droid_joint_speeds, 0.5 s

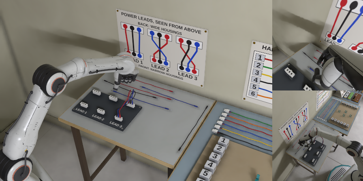R joints -9 37 79 28 52 -57, 731 256 834, -21 23 -95, 83 56 -5, 5, tips 24 48 154, 25 86 157, 9 61 105, -14 58 93, -30 55 85. Torso joints 380. Base. Camera -66 -1007 2030, 45 62 -64, 78 -62 -6

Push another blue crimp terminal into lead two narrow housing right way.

[-0.01, 0.16, 0.01, 0.17, -0.03, -0.09, 0.96, 0.000, 0.000, 0.000, 0.000, 0.000, 0.000, 0.000, 0.000, 0.000, 0.000, 0.000, 0.000, 0.000, 0.000, 0.000, 0.000, 0.000, 0.000, 0.000]
